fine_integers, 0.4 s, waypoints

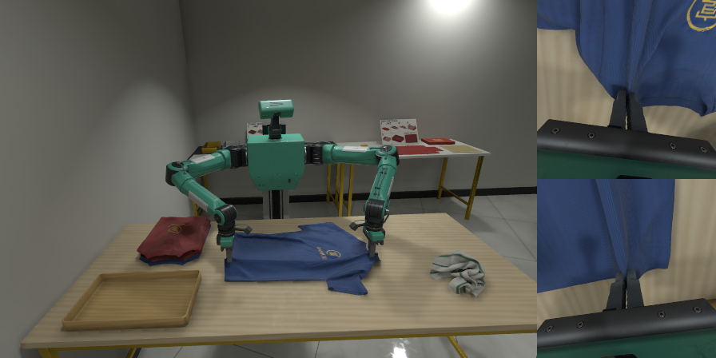R 659 -230 63, 1 0 -100, 100 0 1, 4. L 666 372 65, 1 1 -100, -100 0 -1, 4. Base. Camera 1684 -63 797, -94 1 -35, 2 100 -3
65851,-22967,6319,22214,22155,133,353,66557,37206,6549,-22171,22085,-77,384,0,0,0

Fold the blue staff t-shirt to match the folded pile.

62011,-23016,11427,22250,22195,74,0,62615,37271,11654,-22194,22113,-38,519,0,-11,-1
